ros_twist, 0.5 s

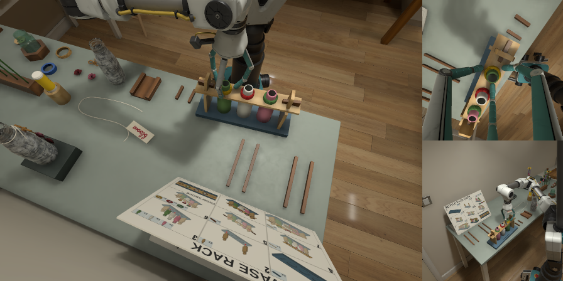R 435 -179 132, 1 -4 -100, -90 43 -3, 52, tips 0 -32 200, 28 16 199, -28 16 199. Base. Camera 846 -239 656, -41 1 -91, 7 100 -2

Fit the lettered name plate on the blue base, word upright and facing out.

twist: {linear: {x: -0.001, y: 0.002, z: 0.078}, angular: {x: 0.00, y: 0.00, z: 0.00}}
gripper: {position: 0.052}
thumb: {thumb_x: 0.000, thumb_y: 0.000, thumb_z: 0.000}
index: {index_x: 0.000, index_y: 0.000, index_z: 0.000}
middle: {middle_x: 0.000, middle_y: 0.000, middle_z: 0.000}
cmd_vel: {linear: {x: 0.000, y: 0.000}, angular: {z: 0.000}}
